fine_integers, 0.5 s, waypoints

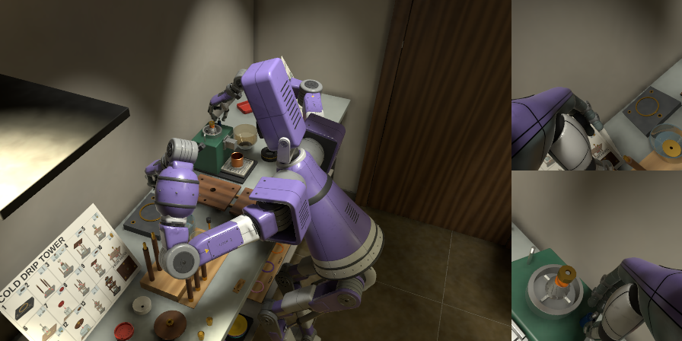R 573 -410 211, 0 0 -100, 97 25 0, 20, tips 15 29 124, 24 65 126, 7 64 125, -10 40 65. L 418 250 384, 0 0 -100, -99 15 0, 43, tips 15 -18 124, 24 -75 126, 6 -76 125, -10 -40 66. Base. Camera -245 1096 1313, 30 -71 -64, -92 -40 1
57349,-41036,21055,19244,24832,92,2015,1508,2920,12447,2378,6462,12562,656,6409,12509,-980,4025,6549,41838,25034,38441,-20492,23802,-65,4268,1457,-1770,12404,2363,-7515,12560,608,-7562,12511,-987,-4016,6618,0,0,0

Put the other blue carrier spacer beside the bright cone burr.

57380,-41025,26434,19248,24842,69,2046,1538,2898,12445,2376,6468,12561,643,6421,12584,-980,4047,6511,41830,25042,38438,-20491,23802,-67,4213,1468,-1862,12405,2359,-7453,12556,606,-7564,12508,-985,-4015,6626,-3,12,2
